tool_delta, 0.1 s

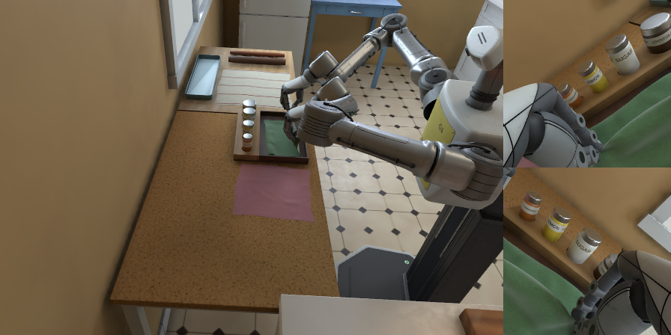R 191 779 1297, -5 100 0, -100 -5 -3, 0, tips 17 39 133, 26 51 135, 7 50 135, -11 51 131. L 190 782 1119, -6 100 -1, 100 7 4, 0, tips 18 -44 133, 25 -51 135, 4 -50 135, -11 -51 131. Base. Camera 871, 3 65 76, 100 -5 0

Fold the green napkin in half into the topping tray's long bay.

R501531517494500499501t503525489i494483492m498491495r500500500 L499474518506501499500t503473487i495516492m502508496r500499500 B500500500
